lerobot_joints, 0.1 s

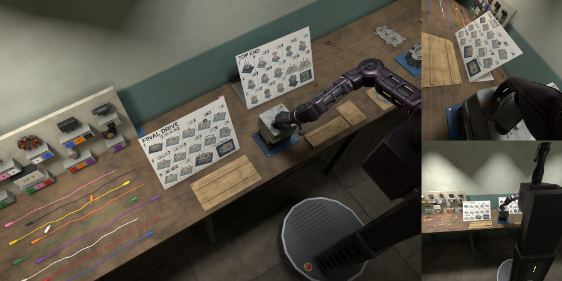R joints 81 8 -108 100 40 -57 74, 453 138 194, 0 0 -100, 80 60 0, 0, tips 13 30 90, 16 48 92, 6 37 53, -8 35 48, -18 34 43. Torso joints 801. Base. Camera -43 695 1407, 44 -19 -88, -49 -87 -5
{"j1.pos": 80.8, "j2.pos": 8.4, "j3.pos": -107.8, "j4.pos": 99.7, "j5.pos": 39.8, "j6.pos": -57.0, "j7.pos": 74.0, "grip.pos": 0, "thumb_x.pos": 12.7, "thumb_y.pos": 30.1, "thumb_z.pos": 90.2, "index_x.pos": 15.6, "index_y.pos": 48.4, "index_z.pos": 92.4, "middle_x.pos": 5.6, "middle_y.pos": 36.8, "middle_z.pos": 53.3, "ring_x.pos": -8.1, "ring_y.pos": 34.5, "ring_z.pos": 47.9, "little_x.pos": -18.1, "little_y.pos": 34.1, "little_z.pos": 43.4, "t1.pos": 800.9, "forward.pos": 0.0, "left.pos": 0.0, "turn_left.pos": 0.0}

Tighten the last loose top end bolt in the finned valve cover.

{"j1.pos": 79.8, "j2.pos": 7.6, "j3.pos": -107.0, "j4.pos": 99.9, "j5.pos": 38.2, "j6.pos": -61.5, "j7.pos": 78.3, "grip.pos": 0, "thumb_x.pos": 17.5, "thumb_y.pos": 48.0, "thumb_z.pos": 78.6, "index_x.pos": 19.5, "index_y.pos": 29.2, "index_z.pos": 78.3, "middle_x.pos": 5.5, "middle_y.pos": 36.9, "middle_z.pos": 54.0, "ring_x.pos": -8.2, "ring_y.pos": 34.2, "ring_z.pos": 48.5, "little_x.pos": -17.8, "little_y.pos": 34.1, "little_z.pos": 43.4, "t1.pos": 800.8, "forward.pos": -0.1, "left.pos": 0.1, "turn_left.pos": 0.0}
